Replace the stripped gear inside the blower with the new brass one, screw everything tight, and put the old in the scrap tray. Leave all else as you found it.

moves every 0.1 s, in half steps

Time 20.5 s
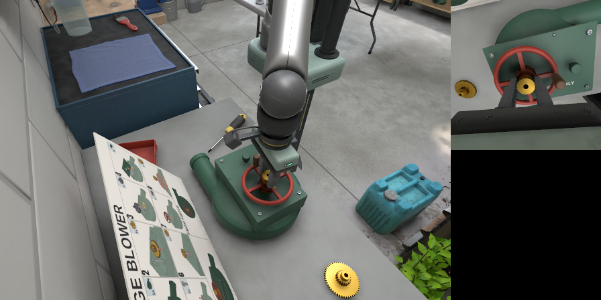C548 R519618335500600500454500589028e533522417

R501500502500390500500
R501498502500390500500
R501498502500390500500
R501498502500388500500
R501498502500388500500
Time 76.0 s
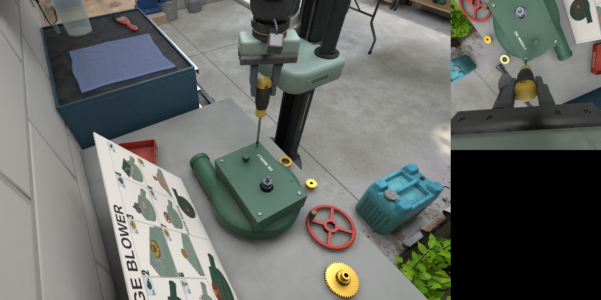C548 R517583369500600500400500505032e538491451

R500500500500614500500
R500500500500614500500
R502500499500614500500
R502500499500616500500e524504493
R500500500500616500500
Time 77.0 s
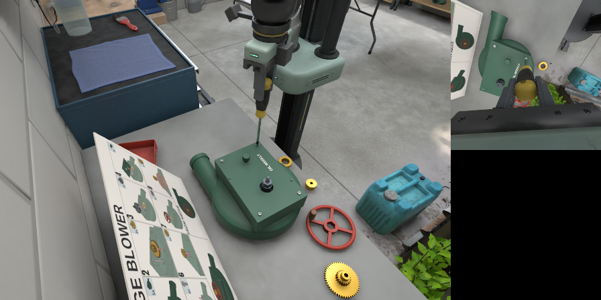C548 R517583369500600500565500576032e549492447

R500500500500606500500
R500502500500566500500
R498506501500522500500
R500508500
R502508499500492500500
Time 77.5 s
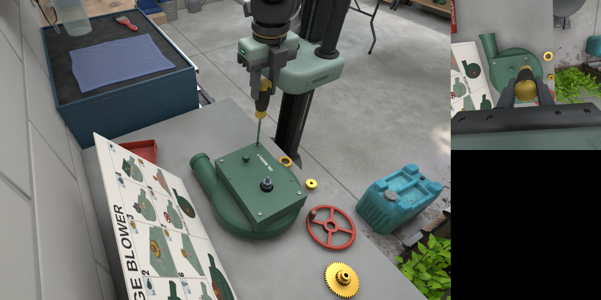C548 R517584369500600500589500545032e552493446

R502508499500450500500
R500508500500406500500
R500506500500388500500
R500506500500384500500
R500506500500384500500
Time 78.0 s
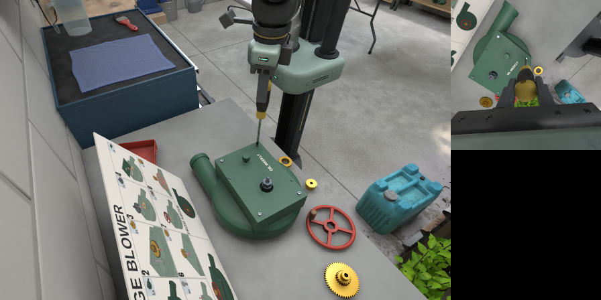C548 R517584369499600500519500598032e547492447

R498506501500384500500
R498506501500384500500
R500506500500382500500
R500506500500382500500e485498502
R498506501500384500500
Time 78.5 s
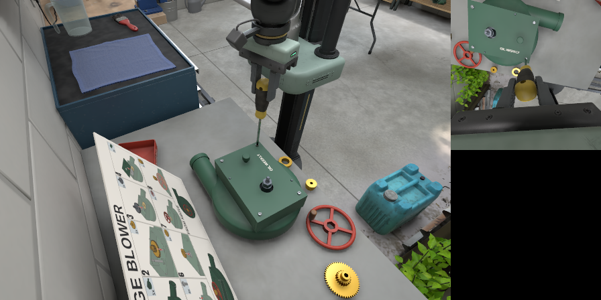C548 R517584369500600500420500560032e542491449

R500506500500384500500
R498506501500384500500
R500506500500384500500
R500506500500384500500
R499506498500384500500
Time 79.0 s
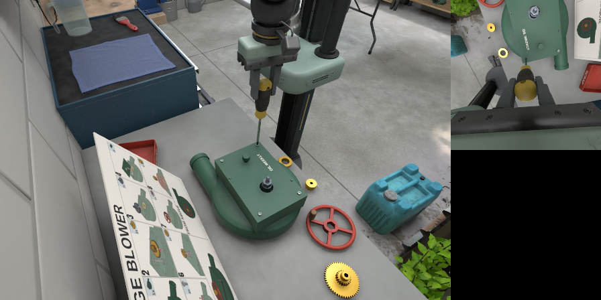C548 R517584369500600500410500456032e536491451

R499506498500382500500
R499506498500382500500
R500506500500384500500e485502502
R500506500499384498500
R500506500500384500500
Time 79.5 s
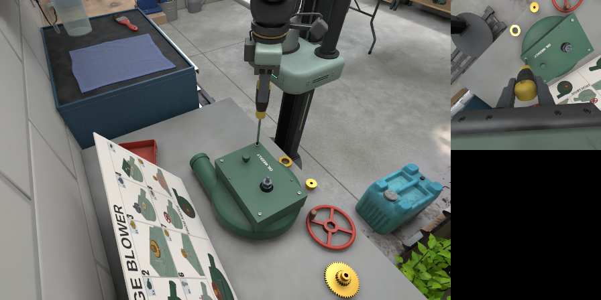C548 R517584369500600500500500400032e531491452

R499506498500384500500
R499506498500390500500
R500506500499432498500
R500506500499478498500
hold
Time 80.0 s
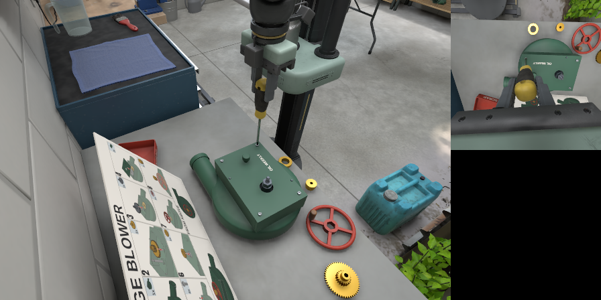C548 R517584369500600500559500419032e527492452

R502506499500498500500
hold
R500502500
R500498500
R500494500
R500492500500508500500
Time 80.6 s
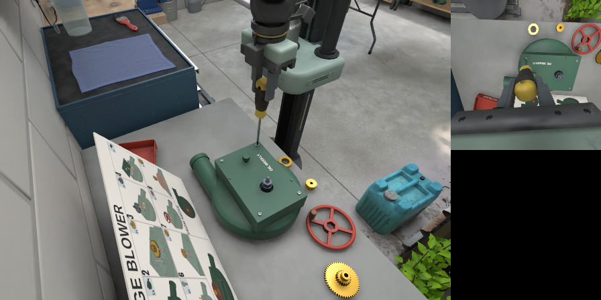C548 R517583369500600500558500419032e527492453

R500494500500550500500
R500498500500592500500
R500498500500610500500
R500498500500614500500
R501500502500614500500e526498496
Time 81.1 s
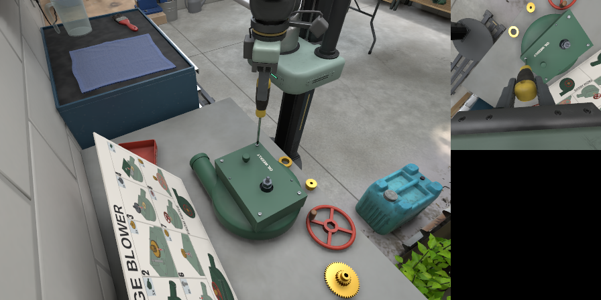C548 R517583369500600500471500404032e531491452

R501500502500614500500
R500500500500614500500
R500500500500614500500
R501500502500614500500
R501500502500614500500
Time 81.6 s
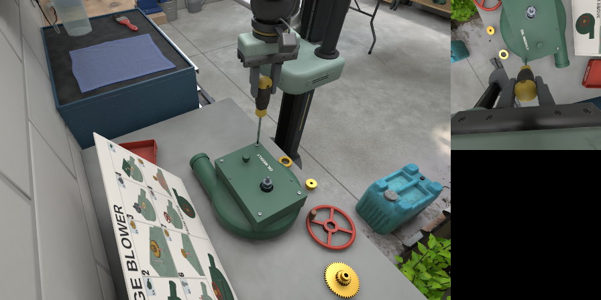C548 R517583369500600500401500483032e536491451

R500500500500614500500
R502500499502614499500
R502500499500616500500
R500500500500616500500e524502493
R500500500500614500500
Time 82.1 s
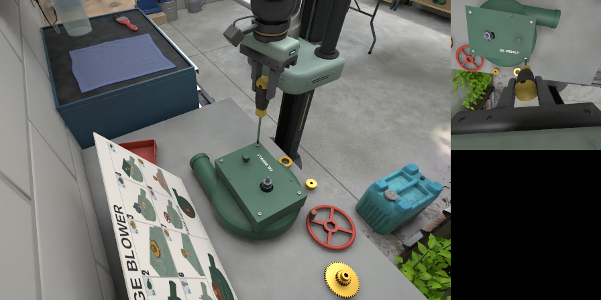C548 R517583369500600500442500581032e542491450

R502500499500614500500
R500500500500614500500
R500500500500614500500
R499500498500614500500
R499500498500614500500
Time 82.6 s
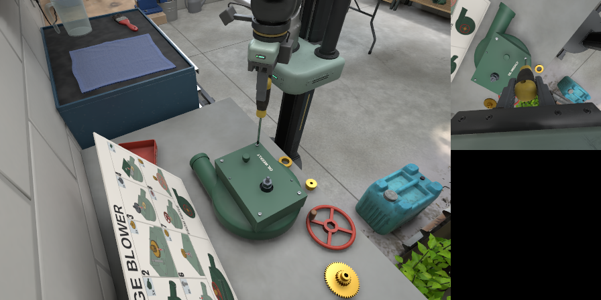C548 R517583369500600500546500589032e547492448

R499500498500614500500e527504491
R500500500500606500500
R500502500501566502500
R498506501
R500508500
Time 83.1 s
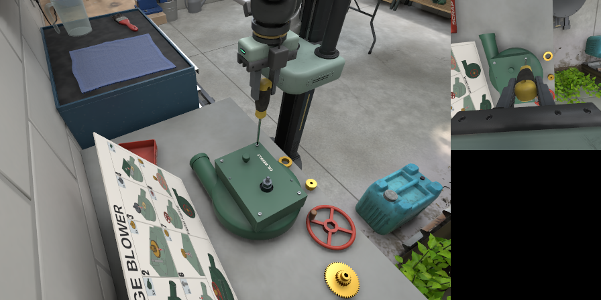C548 R517584369500600500590500544032e552493446

R500508500500492500500
R500508500500450500500
R500508500500406500500
R501506502500388500500
R501506502500384500500
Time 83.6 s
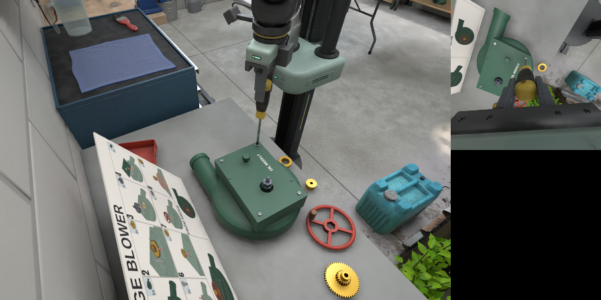C548 R517584369499600500540501592032e548492447

R500506500502384499500
R500506500502384499500
R499506503500384500500
R499506503500384500500
R498506501500382500500
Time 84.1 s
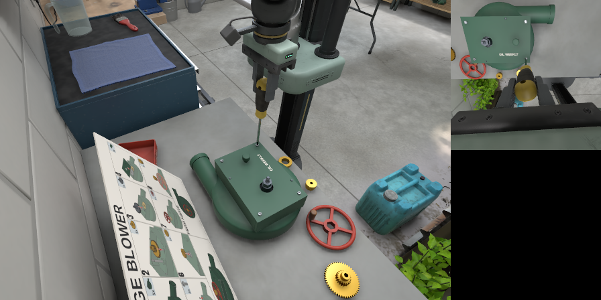C548 R517584369500600500436500577032e542491449

R500506500502382499500e485502502
R500506500500384500500
R500506500500384500500
R500506500500382500500
R499506498500384500500
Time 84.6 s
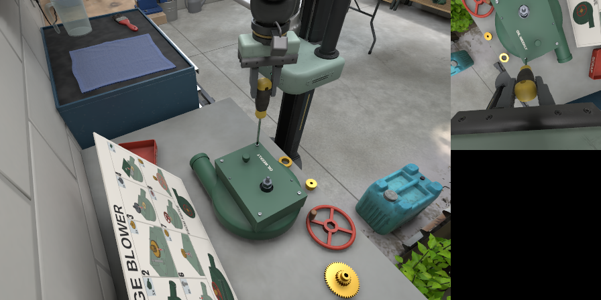C548 R517584369500600500403500476032e537491451

R499506498500384500500
R499506498500382500500
R500506500500384500500
R500506500499384498500
R500506500499382498500e485502502
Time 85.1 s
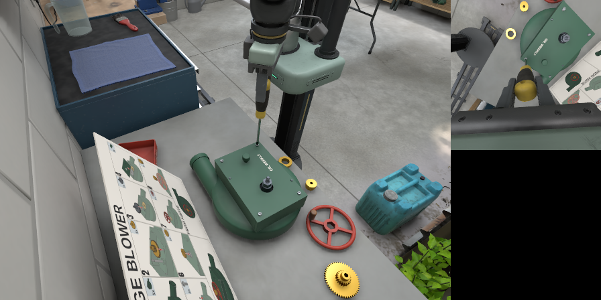C548 R516584369500600500478500402032e531491452

R500506500500382500500
R502506499500384500500
R499506498499392498500
R500506500499432498500
R502506499500476500500
